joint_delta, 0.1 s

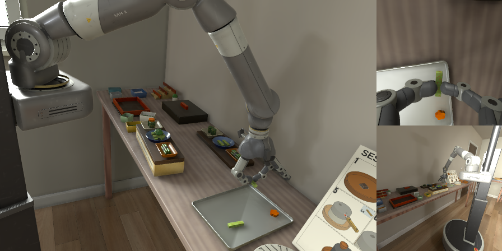R joints 48 59 10 86 -22 36 -17, 545 -414 50, 9 -4 -100, 91 -41 10, 4, tips 0 -15 158, 30 116 163, 0 12 160, -30 118 163. Torso joints 914. Base. Camera -198 -781 580, 67 62 -40, 70 -70 9

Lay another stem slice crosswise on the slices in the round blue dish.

R498493505506495503488497t500501499i500500500m500499499r500502499 B500500500
